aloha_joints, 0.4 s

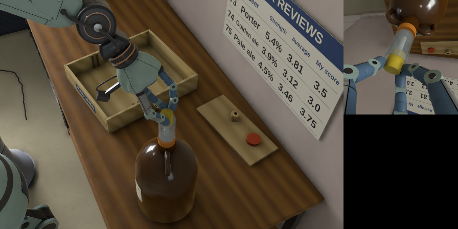R joints 26 -6 119 -17 30 -57, 403 -249 380, 38 -41 -83, 71 70 -2, 18, tips 0 -35 148, 7 4 147, -7 4 147. Torso joints 284. Base. Camera 74 -729 1042, 38 53 -76, 83 -56 2
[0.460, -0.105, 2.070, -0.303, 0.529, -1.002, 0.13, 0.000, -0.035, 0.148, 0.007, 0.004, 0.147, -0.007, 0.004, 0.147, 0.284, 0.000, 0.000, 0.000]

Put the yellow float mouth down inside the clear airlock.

[0.460, -0.105, 2.070, -0.302, 0.530, -1.003, 0.18, 0.000, -0.043, 0.148, 0.009, 0.005, 0.147, -0.009, 0.005, 0.147, 0.284, 0.000, 0.000, 0.000]
